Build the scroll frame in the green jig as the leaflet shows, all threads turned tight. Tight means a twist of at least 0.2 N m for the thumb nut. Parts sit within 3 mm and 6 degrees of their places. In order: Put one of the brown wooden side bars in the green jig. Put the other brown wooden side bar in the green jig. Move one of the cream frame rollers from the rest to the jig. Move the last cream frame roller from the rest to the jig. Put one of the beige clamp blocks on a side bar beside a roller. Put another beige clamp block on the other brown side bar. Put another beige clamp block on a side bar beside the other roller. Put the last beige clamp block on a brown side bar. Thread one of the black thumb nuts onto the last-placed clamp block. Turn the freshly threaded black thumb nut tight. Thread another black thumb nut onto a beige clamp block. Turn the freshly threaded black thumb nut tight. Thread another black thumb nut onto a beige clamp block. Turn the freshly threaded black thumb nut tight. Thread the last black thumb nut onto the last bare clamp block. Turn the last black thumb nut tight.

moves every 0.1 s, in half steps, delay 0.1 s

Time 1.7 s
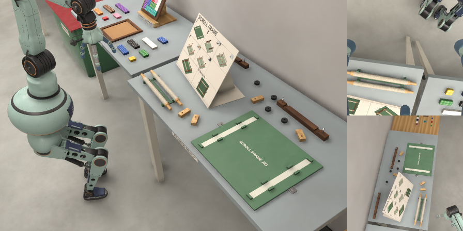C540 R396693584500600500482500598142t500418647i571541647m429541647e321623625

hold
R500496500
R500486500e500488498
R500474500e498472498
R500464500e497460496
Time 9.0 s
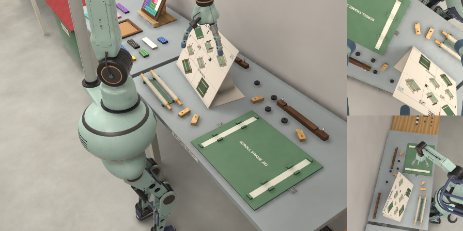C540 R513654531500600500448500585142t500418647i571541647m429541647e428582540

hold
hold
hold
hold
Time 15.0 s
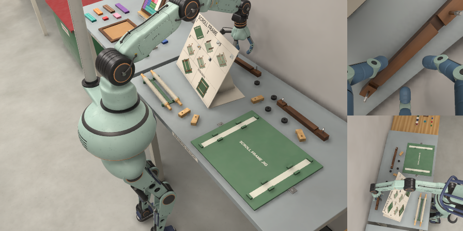C540 R562737645505600504574494567056t500464646i531518647m469518647e495646591

R506528503502526498500
R502510500
hold
hold
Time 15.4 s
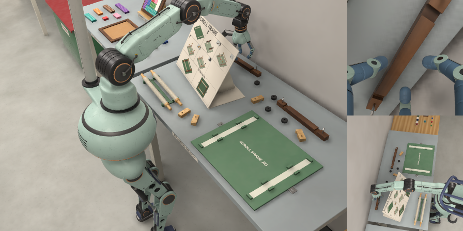C540 R563742645506600504584492553056t500464646i531518647m469518647e496650591

R502504498
R505510497t500504500i496498500m504498500
R505516495t500503500i495497499m505497499
R505520495t500504500i497498500m503498500
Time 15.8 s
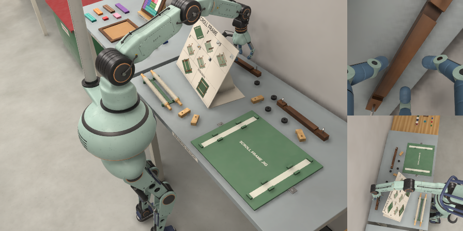C540 R564743645506600504584492553052t500466646i530517647m470517647e497650591

R503524496t500504499i495497498m505497498
R502526498t500499500i500500501m500500501
R502522498t500500501
R500516498t500499501i502501501m498501501
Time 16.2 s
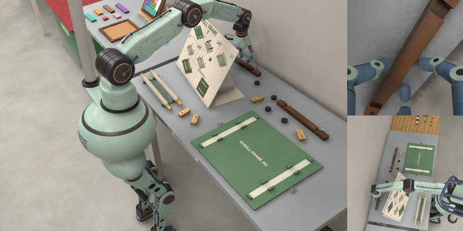C540 R564748644506600504584493553045t500468646i526515646m474515646e498653591

R500508500
hold
hold
Rt500507500i494497500m506497500
Rt500513500i489494500m511494500
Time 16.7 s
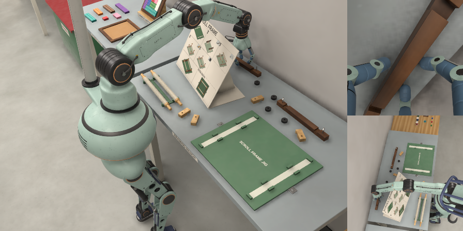C540 R564750644506600504584492553048t500468647i528516647m472516647e498655592

Rt500513500i489494500m511494500
Ri492495500m508495500
Rt500504497i496496497m503496497
Rt500508495i492492494m508492494
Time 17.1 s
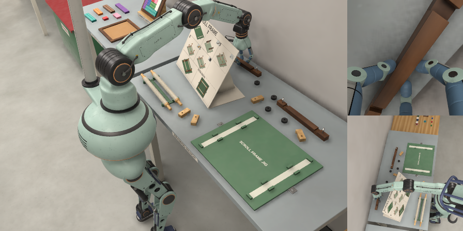C540 R564750644506600504584492553030t500477648i519513648m481513648e498655592

Rt500512493i489490491m511490491
Ri492491494m509491494
Rt500516494i492491496m508491496
Rt500514495i491492496m509492496
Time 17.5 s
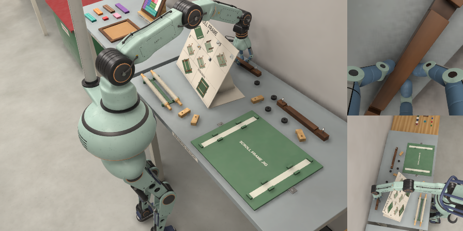C540 R564750644506600504584492553024t500476647i514511643m486511644e498655592

hold
R500496500
R500480500
R500460498t500515494i496492496m505492496
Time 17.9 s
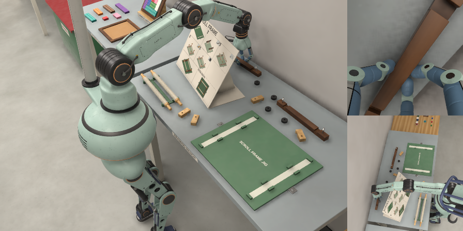C540 R564750644506600504584492553020t500476647i511511643m489511643e498655592

R500452488
R503454474i496491497m504491497
R507460450500508502500i495492496m505492496
R509466426498516502500
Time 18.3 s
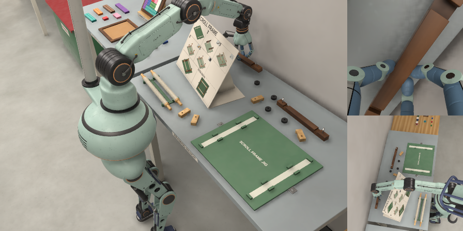C540 R565741642507600504584492553020t500476647i511511643m489511643e497647589

R512474401498526502500
R513480382499534504500
R517486371499540504500
R517492369497546504500
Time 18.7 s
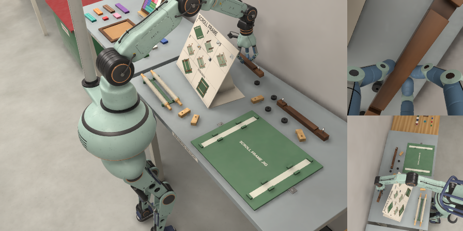C540 R567735621506600503593494537020t500476647i511511643m489511643e498634579

R513498370497550504500
R505502369499552506500
R497504371499552506500
R487504370499554504500
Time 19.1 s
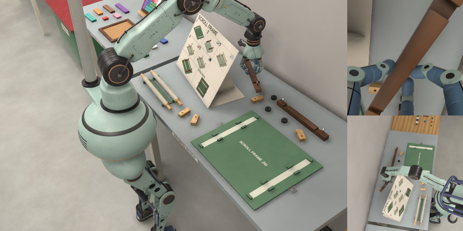C540 R570735593503600501600497502020t500476647i510511643m489511643e500627566

R475502369499554504500
R463500376501554506500
R452496382501554506500
R441494386499552504500
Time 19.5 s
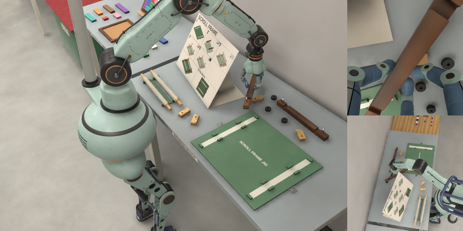C540 R564735565500600501593501462020t500476647i510511643m490511643e498619552

R431494388501550504500
R426494391501546504500
R426498393502544502500
R429504396502538502500
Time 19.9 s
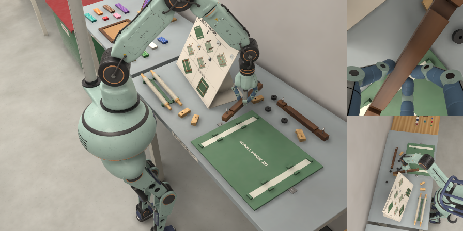C540 R550735541497600503572504431020t500476647i510511643m490511643e492610540

R438514404502530502500
R449524420500522502500
R467534445500512502500
R481536470
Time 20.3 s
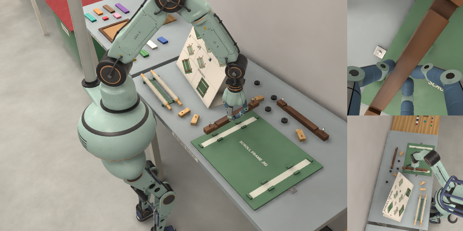C540 R537737521498600505554506416020t500476647i510511643m490511643e488606529

R492524488
R498508498
R500500500
hold
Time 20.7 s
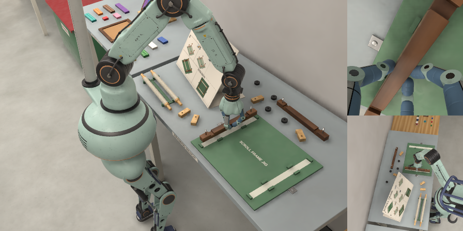C540 R534743517497600505552506415020t500476647i510511643m490511643e490608526

hold
R500504498499500504500
R499508496499500506500
R499510494499500506500
R499508494499500506500
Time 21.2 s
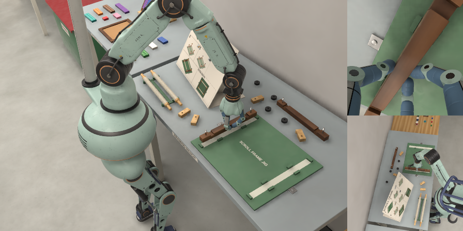C540 R534744516495600505552507415020t500476647i510511643m490511643e491610526

R499508496
R498510498
R500512498
R502510500
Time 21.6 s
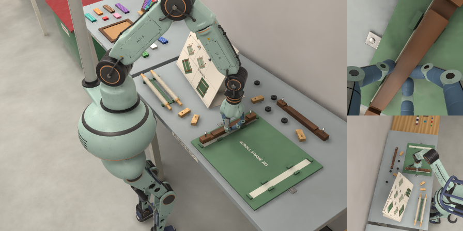C540 R534746515492600504552508415020t500476647i510511643m490511643e493612525

R506504503
R507502505502500498500
R504506503503500496500
R500510500503500494500
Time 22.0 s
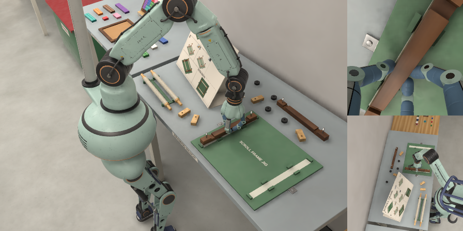C540 R535747516492600505552508415020t500476647i510511643m490511643e494613525

R498510498
R498508500
R498504500
hold
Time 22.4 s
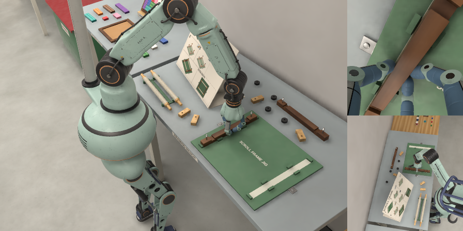C540 R535749516495600506552508415019t500476647i510511643m490511643e495613525

hold
R500500500
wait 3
Rt500512495i496494497m504494497
Rt500504498i499498499m501498499
Rt500499500i501500500m499500500
Rt500497500i503501500m497501500
Rt500495500i505502500m495502500
Rt500495500i510503502m490503502
Rt500498500i512503503m488503503
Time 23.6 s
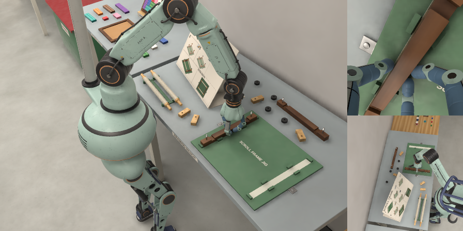C540 R535749515495600506552508415025t500473647i512512643m488512643e494613524

Ri509501503m491501503
Rt500499500i507502502m493502502
R500500498i504501501m496501501
R501498496i503501501
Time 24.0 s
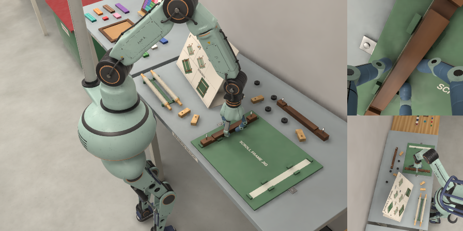C540 R535749515495600506552508415040t500470647i523514646m477514646e494613525

Rm498500500
R500500498
Ri501500500
hold
R500498500
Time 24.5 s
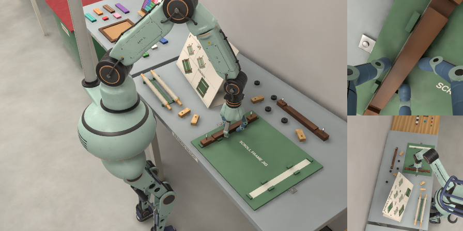C540 R535749515495600506552508415045t500469647i526515647m474515646e494613524

R500482500498500498500
R500462500
R500444500496500497500
R500436500494500497500
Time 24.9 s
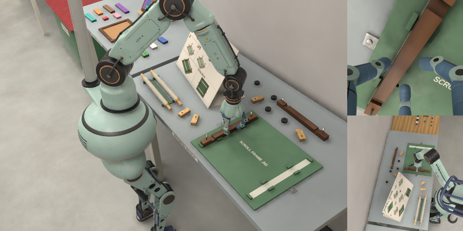C540 R535743515496600505552506415045t500469647i527515647m474515646e492611525

R500436502495500495500
R500438502497500495500
R500446500496500497500
R500454500496500499500
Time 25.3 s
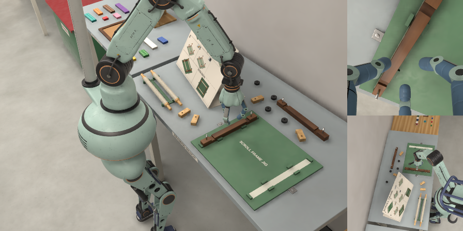C540 R535730515500600502552501415045t500469647i527515647m474515646e483602528

R500474500
hold
R502500500
hold
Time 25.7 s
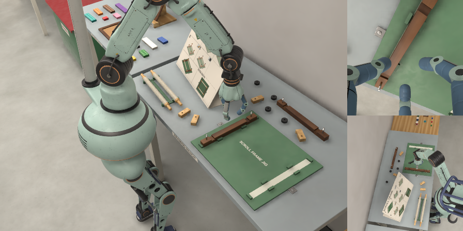C540 R535725515500600500552500415045t500469647i527515647m474515646e479599529

hold
hold
B500499500
B499497500
B498493500
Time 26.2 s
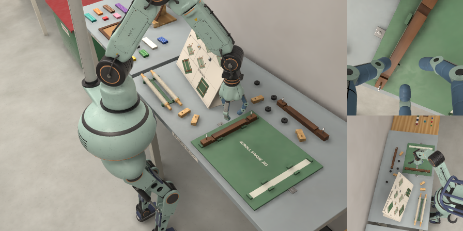C540 R535725515500600500552500415045t500469647i527515647m474515646e479599529

B498488500
B497483500
B496480500
B495476500
